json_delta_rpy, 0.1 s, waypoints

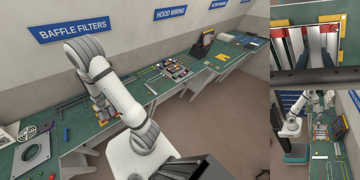R 426 122 45, -1 -1 -100, 1 100 -1, 32. Base. Camera -12 108 769, 53 -36 -77, -56 -83 0

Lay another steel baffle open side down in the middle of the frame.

{"arm": {"position": {"x": -2.2, "y": -26.6, "z": 28.8}, "rotation": {"roll": 0.0, "pitch": -0.1, "yaw": 0.5}}}
